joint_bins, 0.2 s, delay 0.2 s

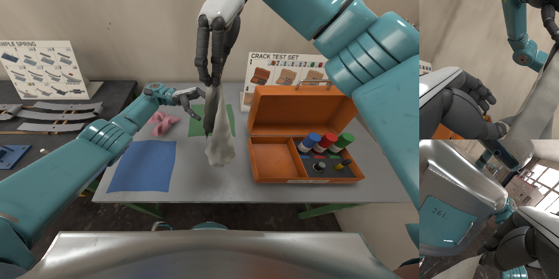R joints 101 8 -68 62 146 -111 -70, 370 -9 1252, -34 9 -94, -81 47 34, 0, tips 11 41 124, 19 47 125, 4 51 126. L joints 63 7 -41 33 131 -99 -34, 469 20 1074, -82 -54 -21, -42 80 -43, 33, tips 15 -23 125, 21 -71 126, 4 -71 126. Torso joints 353. Base. Head 0 54. Camera 126 0 1399, 58 0 -81, 0 -100 0

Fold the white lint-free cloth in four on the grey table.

128 128 128 128 128 128 128 0 128 128 128 128 128 128 128 128 128 118 133 130 150 129 137 133 90 128 128 128 128 128 128 128 128 128 128 128 128 128 128 128
